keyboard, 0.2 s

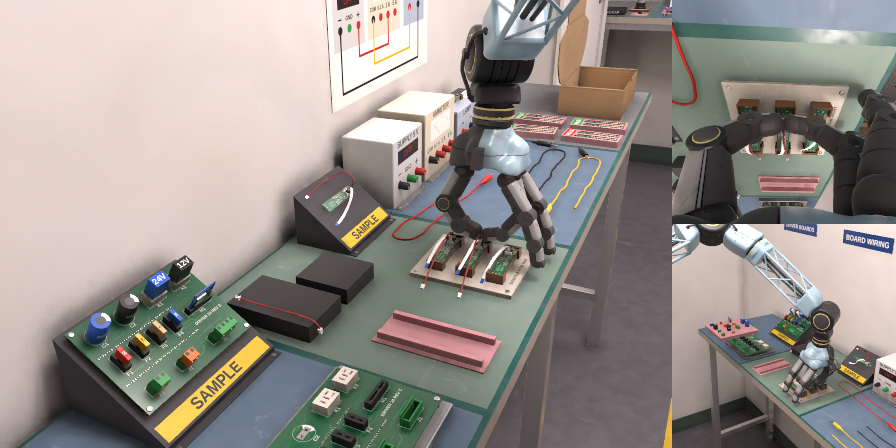R 203 474 899, -7 99 -12, 86 -1 -51, 0, tips 0 -13 158, 30 96 176, 0 8 161, -30 94 176. Camera 507, -2 44 90, 100 5 0

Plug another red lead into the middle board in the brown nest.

-
